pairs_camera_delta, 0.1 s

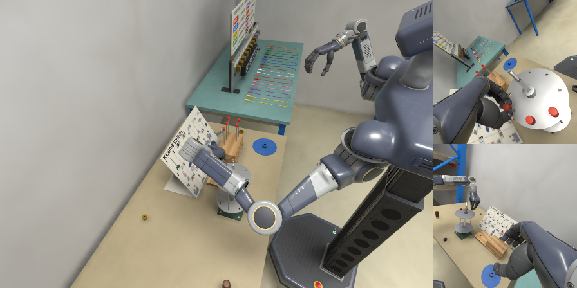R 456 -329 1042, -20 89 40, -97 -14 -18, 50, tips 15 14 124, 21 80 125, 4 79 126, -12 80 122, -28 82 109. L 7 97 952, 6 69 72, -55 63 -55, 7, tips 15 -34 124, 23 -55 125, 6 -57 126, -10 -43 56, -22 -42 51. Base. Camera 1753, -4 -71 -71

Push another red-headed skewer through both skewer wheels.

R: position x=+0 y=+0 z=+0 grip=-1 thumb thumb_x=+0 thumb_y=+0 thumb_z=+0 index index_x=+0 index_y=-1 index_z=+1 middle middle_x=+0 middle_y=+0 middle_z=+0 ring ring_x=+0 ring_y=+0 ring_z=+0 little little_x=+0 little_y=+0 little_z=+0 | L: position x=+1 y=+4 z=+4 grip=-7 thumb thumb_x=+1 thumb_y=-15 thumb_z=-5 index index_x=-1 index_y=+8 index_z=-3 middle middle_x=+0 middle_y=+7 middle_z=-3 ring ring_x=+0 ring_y=+1 ring_z=+0 little little_x=+1 little_y=+0 little_z=+0 | base forward=+0 left=+0 turn_left=+0.0
